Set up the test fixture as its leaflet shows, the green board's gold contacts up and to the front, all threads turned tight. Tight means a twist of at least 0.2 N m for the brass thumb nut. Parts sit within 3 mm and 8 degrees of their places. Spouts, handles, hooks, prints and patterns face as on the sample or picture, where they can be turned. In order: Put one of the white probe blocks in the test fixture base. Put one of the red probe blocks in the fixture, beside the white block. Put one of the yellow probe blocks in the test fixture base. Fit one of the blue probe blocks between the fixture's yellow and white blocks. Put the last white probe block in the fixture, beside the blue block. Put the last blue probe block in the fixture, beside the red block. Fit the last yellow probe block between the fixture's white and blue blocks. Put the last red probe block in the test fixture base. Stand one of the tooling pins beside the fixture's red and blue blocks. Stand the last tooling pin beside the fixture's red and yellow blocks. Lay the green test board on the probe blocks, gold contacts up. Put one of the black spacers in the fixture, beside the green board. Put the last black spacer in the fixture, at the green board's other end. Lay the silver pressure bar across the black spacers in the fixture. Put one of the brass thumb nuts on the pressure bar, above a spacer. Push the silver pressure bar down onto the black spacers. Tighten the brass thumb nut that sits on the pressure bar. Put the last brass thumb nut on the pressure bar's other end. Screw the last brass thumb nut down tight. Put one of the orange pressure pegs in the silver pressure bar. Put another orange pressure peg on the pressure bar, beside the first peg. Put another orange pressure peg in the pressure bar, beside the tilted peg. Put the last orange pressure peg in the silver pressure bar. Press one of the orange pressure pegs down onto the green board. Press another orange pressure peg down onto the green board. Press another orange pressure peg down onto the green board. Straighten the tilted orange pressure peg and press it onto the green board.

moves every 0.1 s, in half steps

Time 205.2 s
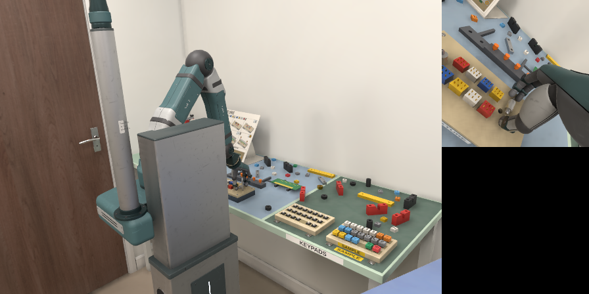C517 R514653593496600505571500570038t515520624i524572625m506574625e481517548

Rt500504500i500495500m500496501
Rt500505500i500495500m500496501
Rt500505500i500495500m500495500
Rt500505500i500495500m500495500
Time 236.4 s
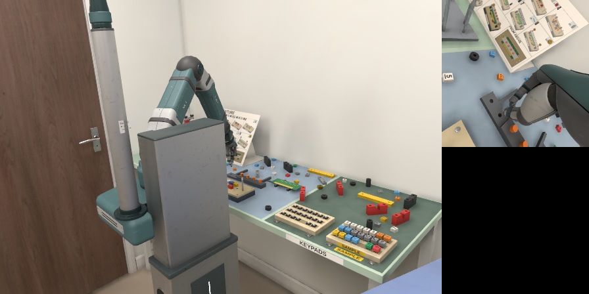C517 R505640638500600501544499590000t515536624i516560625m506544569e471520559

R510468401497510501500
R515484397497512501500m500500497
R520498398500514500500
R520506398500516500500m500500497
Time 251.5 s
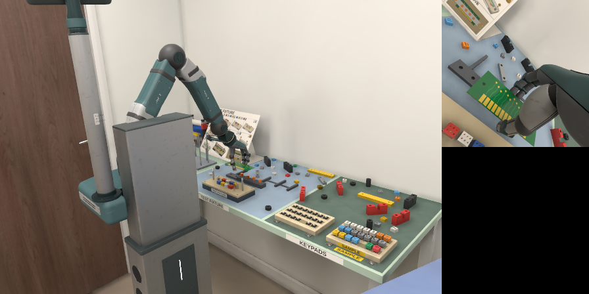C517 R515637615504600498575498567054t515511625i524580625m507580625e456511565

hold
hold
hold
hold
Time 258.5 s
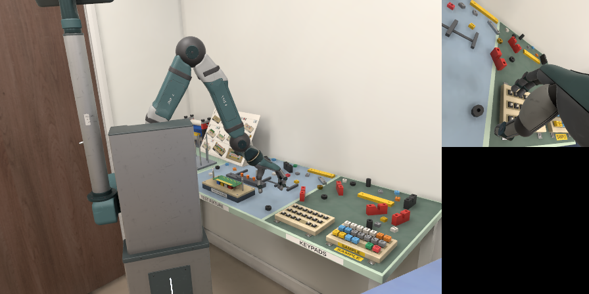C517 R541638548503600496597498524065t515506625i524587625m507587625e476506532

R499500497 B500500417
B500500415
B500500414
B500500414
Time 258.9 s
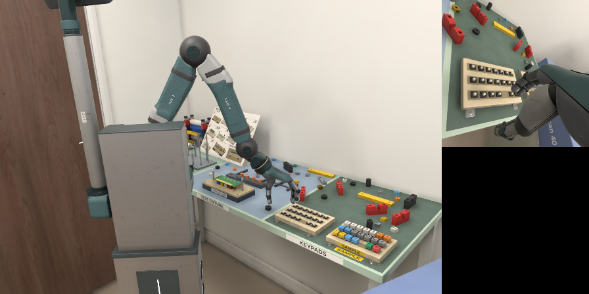C517 R547638518502600496600498496065t515506625i524587625m507587625e480506523

B500500414
B500500414
B500500415
B500500417
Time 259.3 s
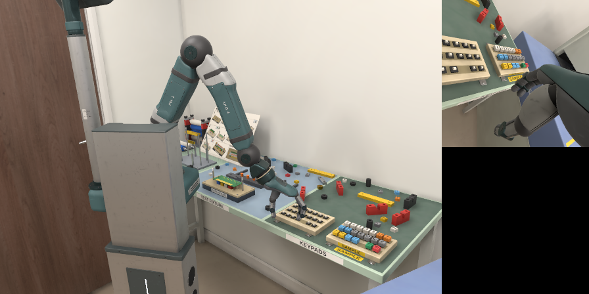C517 R546638491500600496596498471065t515506625i524587625m507587625e482506513

B500500420
B500500422
B500500425
B500500429
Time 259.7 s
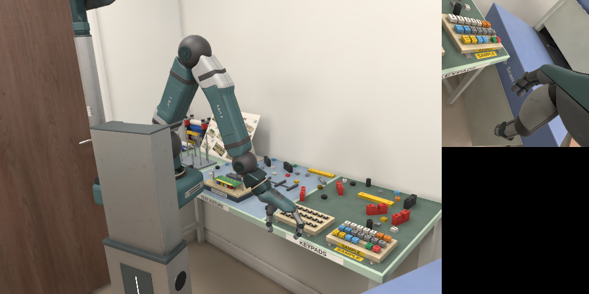C517 R539638468499600496586498450065t515506625i524587625m507587625e481506503

B500500434
B500500439
R500500500 B500500443
B500500449
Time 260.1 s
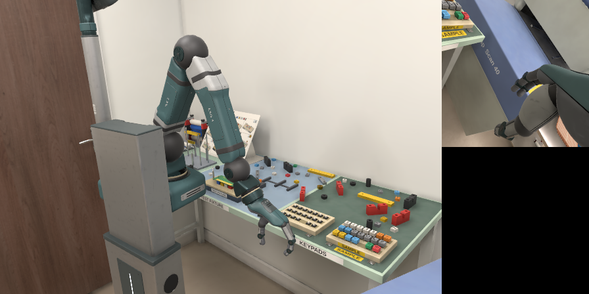C517 R531638453499600496577498437065t515506625i524587625m507587625e479506496

B500500455
R500498500 B500500461
B500500467
R500500500 B500500474
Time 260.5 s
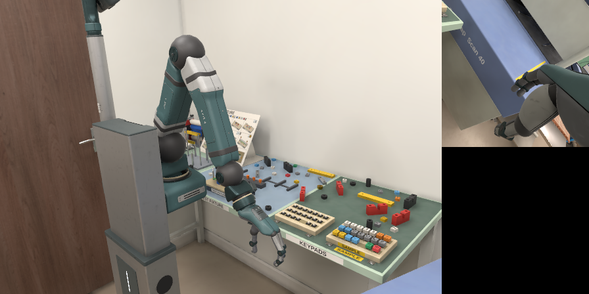C517 R523638442498600496568498427065t515506625i524587625m507587625e477506491

B500500481
R502500501 B500500488
hold
B508500499
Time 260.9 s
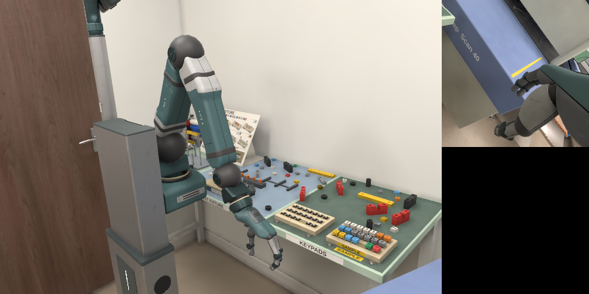C517 R521638440498600496566498425065t515506625i524587625m507587625e477506490

B522500500
B534500500
B536500501
B526500501
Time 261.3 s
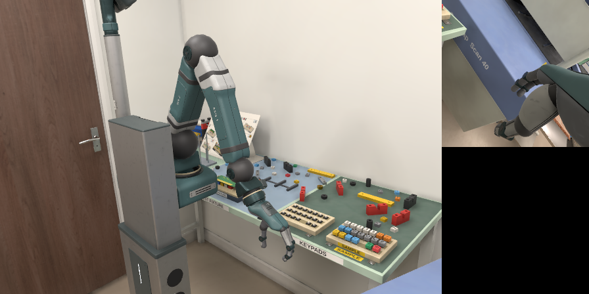C517 R531638449498600496566498425065t515506625i524587625m507587625e485506498

hold
hold
hold
hold
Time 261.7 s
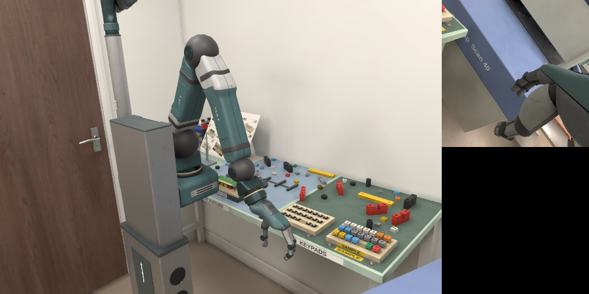C517 R531638449498600496566498425065t515506625i524587625m507587625e487506499

hold
hold
hold
hold
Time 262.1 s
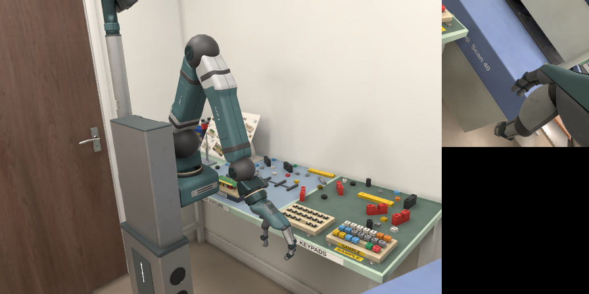C517 R532638449498600496566498425065t515506625i524587625m507587625e487506499

R511500512500498500500t500502500i500496500m500496500
R523502527501494498500t500511500i500488500m500488500
R541502547502488497500i500488500m500488500
R556502564503484495500t500510500i500494500m500493500
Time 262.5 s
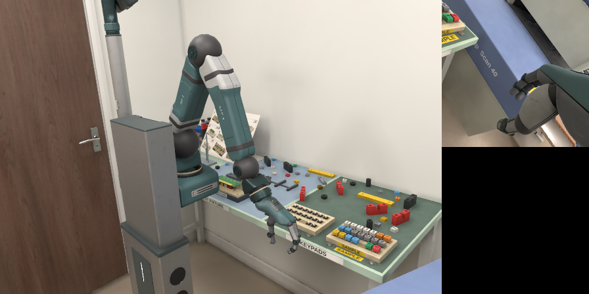C517 R538638456500600497571498429045t515516625i524576625m507576625e489506501

R566504575503482495500t500503500i500495500m500495500
R570504583503480495500t500503500
R573504585506480494500t500500499i500499500m500499500
R575504586506480494500t500505499i500498499m500497499
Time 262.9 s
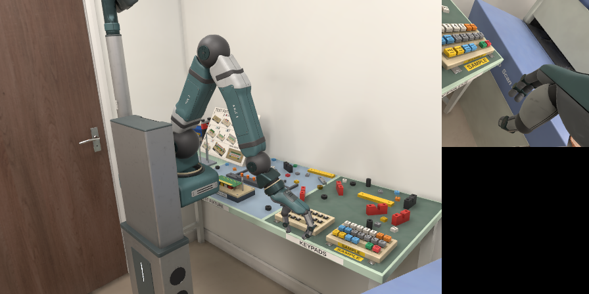C517 R550639470503600500579497439039t515519625i524573625m507573625e495506506

R577504587506480494500t500503500i500499500m500499500
R577504587506480494500t500503500i500498500m500498500
R577504587506482494500t500506499i500497500m500497499
R577502587506482494500t500499500i500501500m500501500
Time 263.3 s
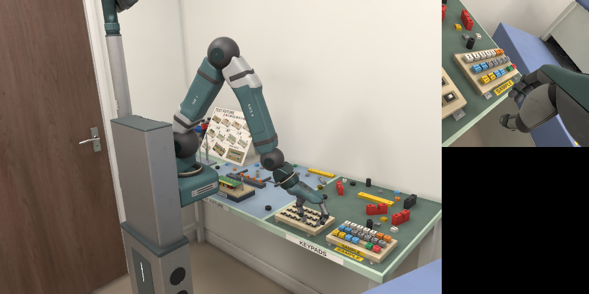C517 R566640488506600504587497450032t515523624i524571625m507571625e502508512

R576502589506482494500t500498500
R574504588508484496500
R574504588508486496500
R575504586508486496500
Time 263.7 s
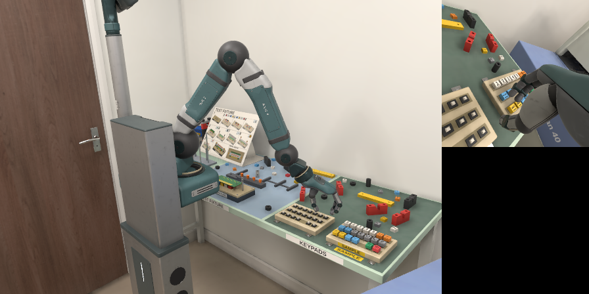C517 R583641508508599510592496462036t515521624i524572625m507572625e510511518

R575504586507486497500
R574504588507488497500
R572502586507490497500
R573502585508490498500
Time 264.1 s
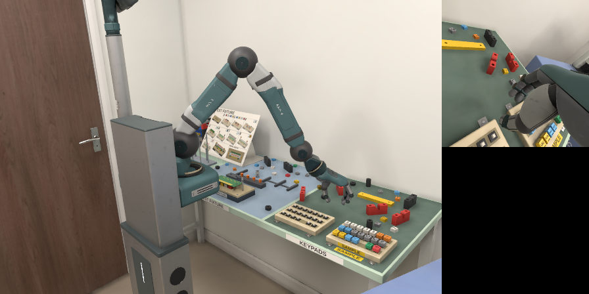C517 R598642525508598516595497470036t515521624i524572625m507572625e517516525

R573504585508492498500
R573504585507492497500
R572504584507492497500
R572502584507494497500
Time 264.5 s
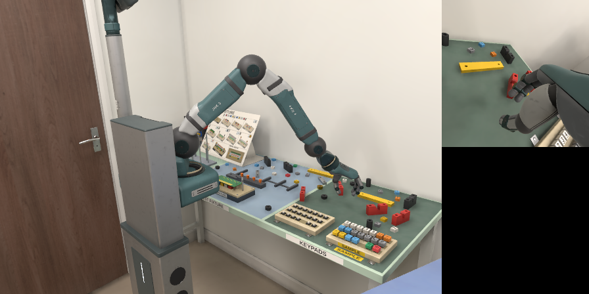C517 R614642543508597522597497476036t515521624i524572625m507572625e525523532

R572502584508494498500
R572504584508496498500
R570504583508496498500
R571504581508496498500
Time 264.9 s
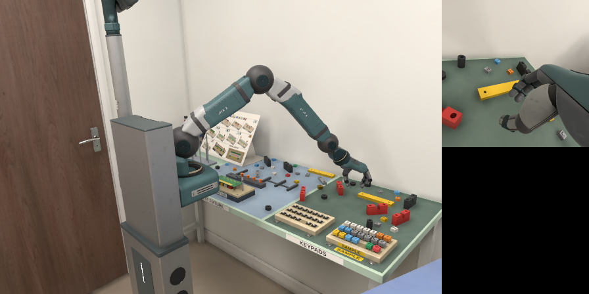C517 R629643561507596527598498479036t515521624i524572625m507572625e532532539

R571504581508496498500
R571504581508498498500
R573502582508498498500
R571502581508498498500
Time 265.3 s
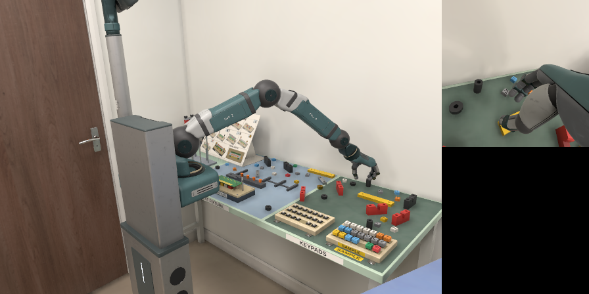C517 R644644579507594532598499481036t515521624i524572625m507572625e539546546

R567504576508498498500
R563504568
R548502551506500499500
R531502533
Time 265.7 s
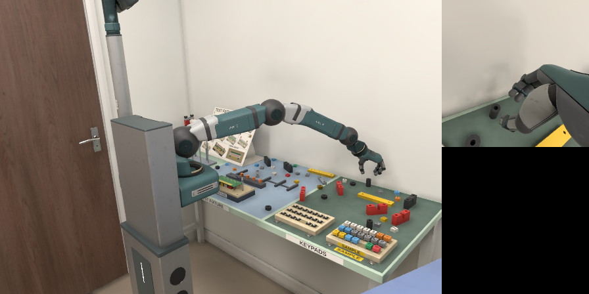C517 R656645592506593536598501482036t515521624i524572625m507572625e543564552

R515500517
hold
hold
hold
R504514508501500498500
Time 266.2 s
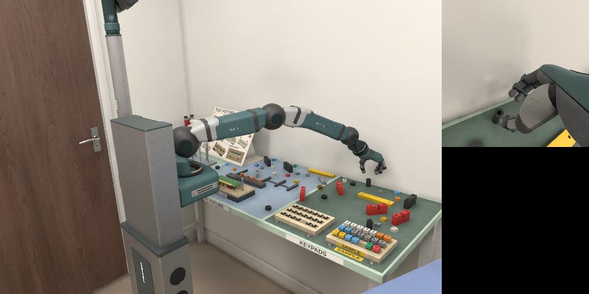C517 R657645593507593537598500482036t515521624i524572625m507572625e544568553

R506528516501498498500
R505544518
R503548514
R501544506
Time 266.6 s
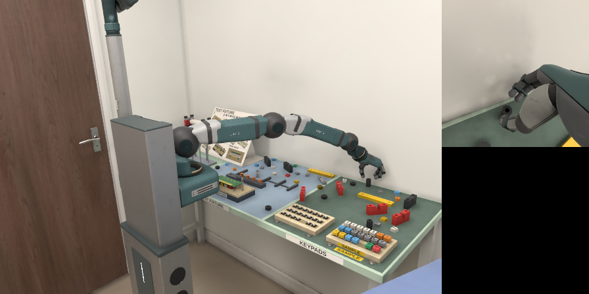C517 R658653596507593537598500483036t515521624i524572625m507572625e545578554

R502532501500500500500
R500516500
hold
hold
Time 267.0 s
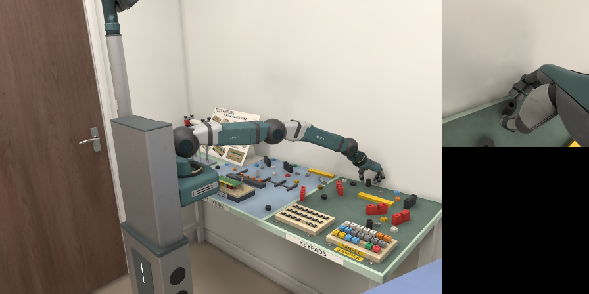C517 R658657597507593537599500483036t515521624i524572625m507572625e545583555

hold
Rt500504500i500495500m500495500
hold
R500500500t500504500i500495500m500495500
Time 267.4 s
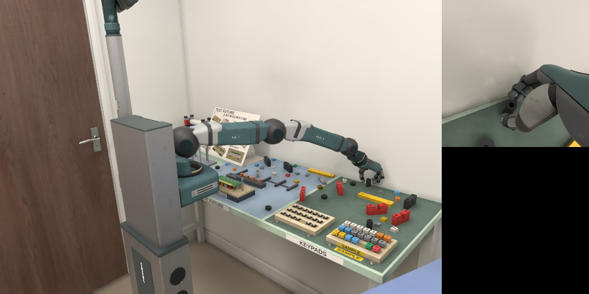C517 R658657597507593537599500483029t515524624i524568625m507568625e545583555

Rt500503500i500495500m500495500
Rt500503500i500495500m500495500
Rt500503500i500495500m500495500
Rt500503500i500495500m500495500
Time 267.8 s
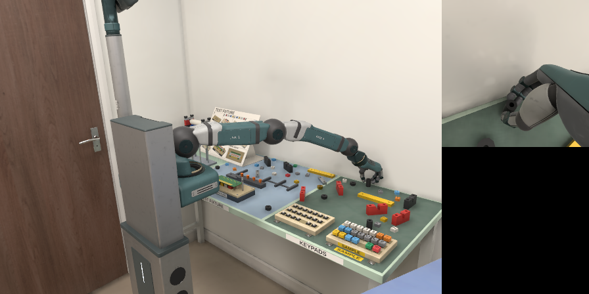C517 R658657597507593537599500483020t516528624i524562625m507562625e545583555

Rt500504500i500495500m500495500
Ri500495500m500495500
Rt499498500i500495500m500495500
Rt500502499i500499499m500499499
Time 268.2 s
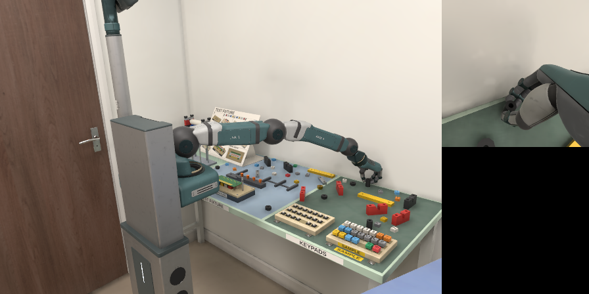C517 R658657597507593537599500483015t515527624i524557626m507557626e545583555

R500498500t500507499i499499499m499499499
R500484500t501513497i499498499m499498498
R496464502i499496499m499496498
R479442506500498500500i499494498m500494497
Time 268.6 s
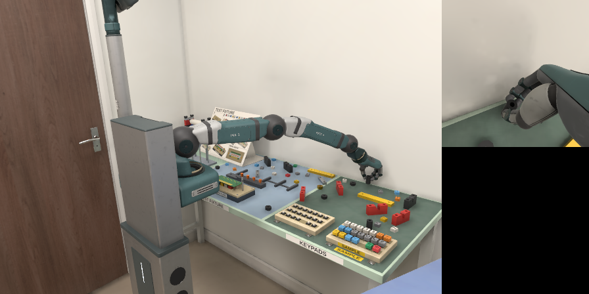C517 R657652597507592537599500483012t516532624i524559625m506558625e545579555

R458426508499496502500m500494498
R439418512499494502500
R427420516500494500500
R416432521500494500500
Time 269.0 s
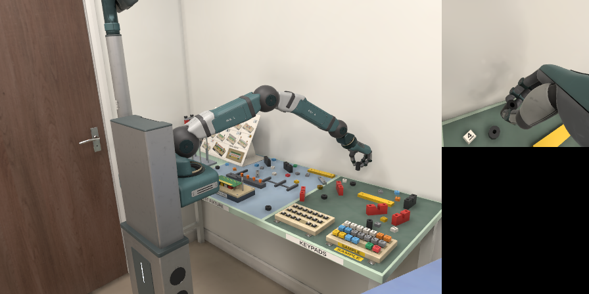C517 R644635600506593538599499487011t516531624i524558625m506558625e539552555

R407446525499492502500
R399466526499490502500
R393482527499490502500
R391494526499490502500
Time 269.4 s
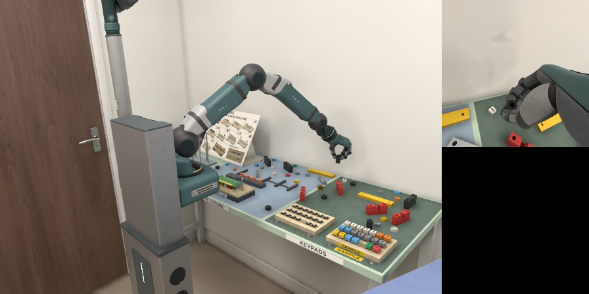C517 R622629604503593538600499493011t516531624i524558625m506558625e527532556

R392498529499490502500
R392500529499488502500
R389502530499488502500
R389502530499486502500
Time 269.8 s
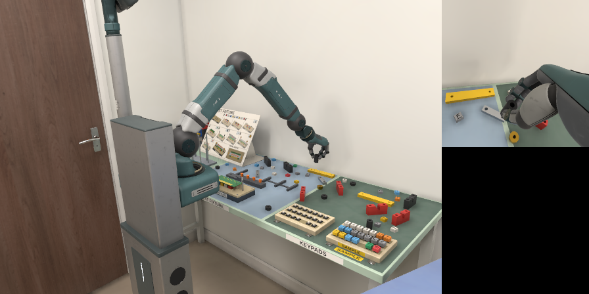C517 R599629609500593537600499502011t516531624i524558625m506558625e516521557

R391502531499486502500
R392502532501486503500
R391502533501484503500
R392500536499482502500
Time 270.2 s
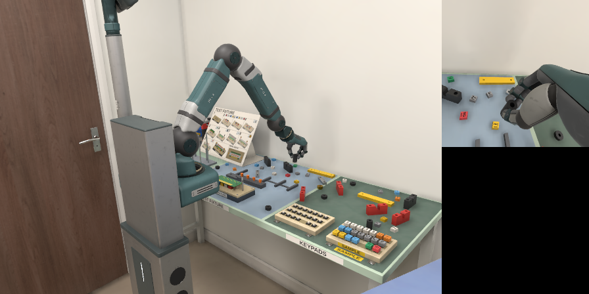C517 R576629615496593537599500513011t516531624i524558625m506558625e506513558

R392500539500482500500
R395500543500480500500
R394500545499478502500t499509498
R395500546499478502500
